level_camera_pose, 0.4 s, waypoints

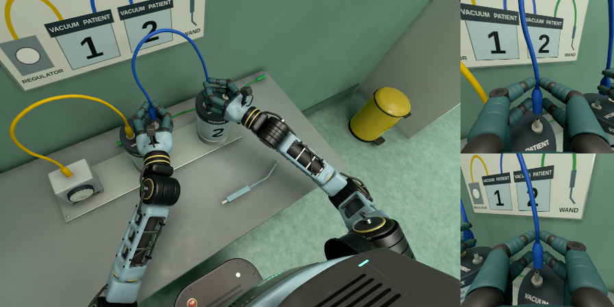R 16 569 508, -79 0 61, 61 0 79, 3, tips 18 -9 132, 19 10 131, -19 14 130, -19 -12 131. L -130 568 414, -22 0 98, 98 0 22, 2, tips 18 9 131, 19 -9 131, -19 -12 130, -19 13 130. Base. Camera 831, 12 88 47, 99 -13 0
R504642377421500561561500579003t500500500i500500500m500500500r500500500 L468642353478500598598500522002t500500500i500500500m500500500r500500500 B500500500

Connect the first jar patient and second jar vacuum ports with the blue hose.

R504643377421500561561500579000t500544460i500448436m500450444r500551440 L468643354478500598598500522000t500457462i500551437m500551442r500451444
